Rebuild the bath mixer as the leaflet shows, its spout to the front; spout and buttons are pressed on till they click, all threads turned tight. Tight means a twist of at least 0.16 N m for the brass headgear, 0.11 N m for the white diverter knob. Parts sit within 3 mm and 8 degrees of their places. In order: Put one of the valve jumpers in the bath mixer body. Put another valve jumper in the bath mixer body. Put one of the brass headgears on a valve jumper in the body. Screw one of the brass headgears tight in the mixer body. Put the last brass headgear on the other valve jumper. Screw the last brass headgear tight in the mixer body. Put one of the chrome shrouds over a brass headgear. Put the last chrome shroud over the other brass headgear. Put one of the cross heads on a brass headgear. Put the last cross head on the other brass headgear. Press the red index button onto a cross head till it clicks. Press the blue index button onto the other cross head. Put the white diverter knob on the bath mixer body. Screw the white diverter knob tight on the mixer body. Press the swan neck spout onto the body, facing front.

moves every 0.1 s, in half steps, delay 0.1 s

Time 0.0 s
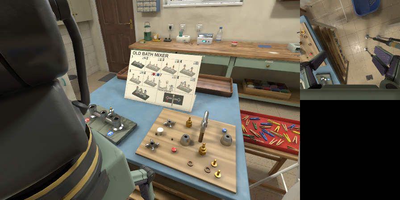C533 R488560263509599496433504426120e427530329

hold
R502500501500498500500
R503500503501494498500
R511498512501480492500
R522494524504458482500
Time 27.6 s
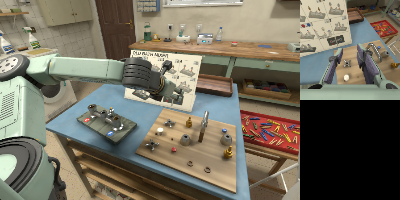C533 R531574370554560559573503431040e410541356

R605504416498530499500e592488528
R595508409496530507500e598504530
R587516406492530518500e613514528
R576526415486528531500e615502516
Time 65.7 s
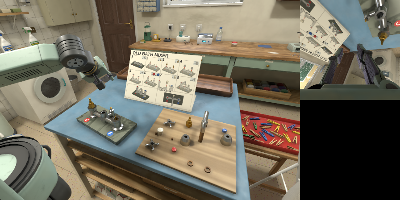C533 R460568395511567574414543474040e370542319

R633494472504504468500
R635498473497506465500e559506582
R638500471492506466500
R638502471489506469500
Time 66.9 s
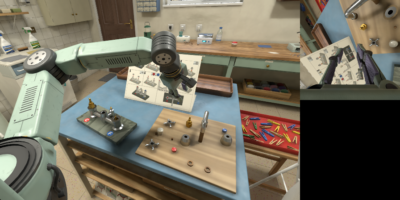C533 R536580379529589536431545444040e429540361

R540558488453494533500
R535560488455494534500
R526560492465494529500
R517556493476496522500
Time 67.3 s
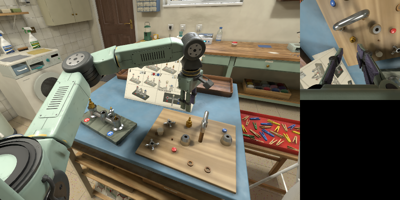C533 R544593376505600506427507432040e452545364

R508544496488498511500
R503532499
R500518500500500500500
hold
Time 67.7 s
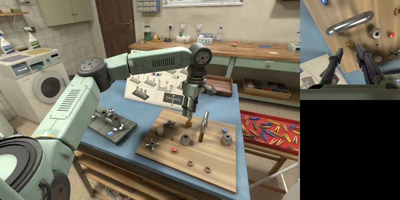C533 R545600376500600500428500431040e456549365

hold
hold
R499502502500494500500
R499508502500488500500
R500524500
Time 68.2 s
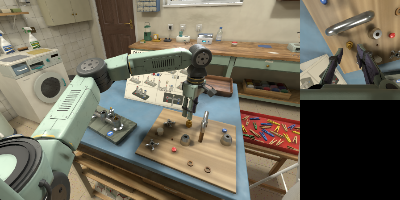C533 R545601376500600500430500429040e456549365

R500538500501496498500
R500546500
R500544500
R500538500
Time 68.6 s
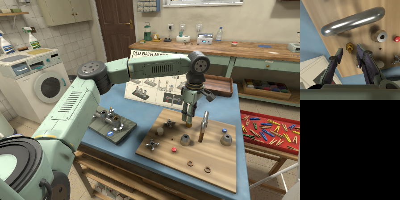C533 R545609376500600500432500427040e455553366

R500532500
R500522500
R500514500
R500506500
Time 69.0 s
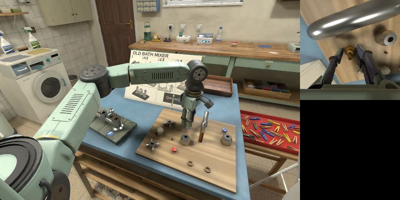C533 R545614376500600500432500427040e455555366

hold
R500498500500500500460
hold
R500500500
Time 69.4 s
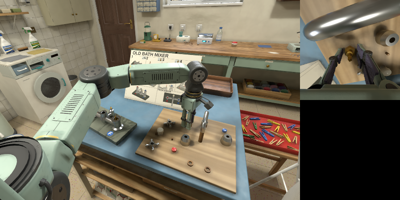C533 R545615376501600500432500427038e455556367

hold
hold
hold
hold
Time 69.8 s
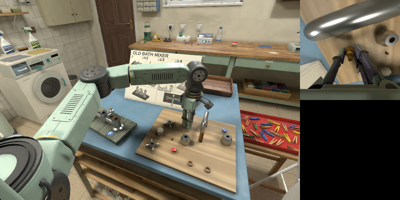C533 R545615376501600500432500427026e455556367

hold
hold
hold
R500486500
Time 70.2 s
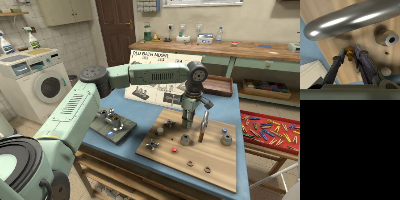C533 R545615376501600500432500427025e455556367

R500470500501498498500
R496450501505490485500
R489440501508480469500
R480442502509468454500
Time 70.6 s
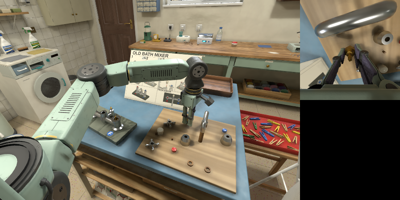C533 R545610376505600502434504425025e452553366

R476450503506460443500
R472458501502456435500e353542488
R466460501498456434500
R453462502492454434500
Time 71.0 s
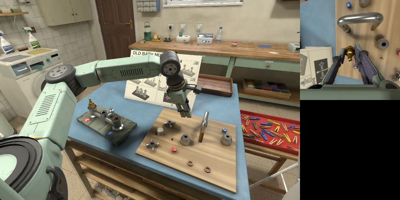C533 R539597376546588515470531410025e418558363

R439464501485450436500
R420470501476448444500
R405480503470446457500
R396488502466448470500
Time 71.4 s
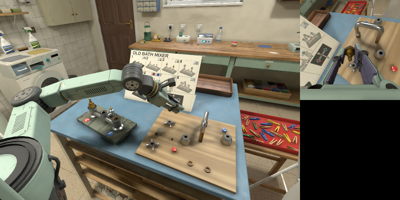C533 R524590376571564529519522404025e390575350

R388494501464448480500
R381496503463444486500
R385500505463446490500
R386500503458444493500
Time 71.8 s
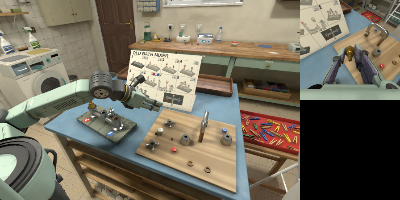C533 R503588376569561540553497415025e377580337

R390498502455442496500
R401500501448442506500
R413504501441444514500
R429504500438446524500
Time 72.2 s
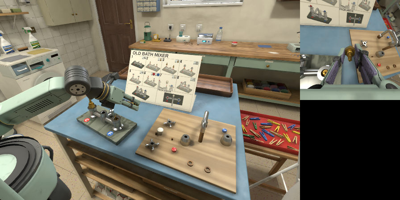C533 R478588376550576543584470456025e367572324

R444504498439448531500
R454506498442450536500
R463506496448454538500
R472508497457462534500
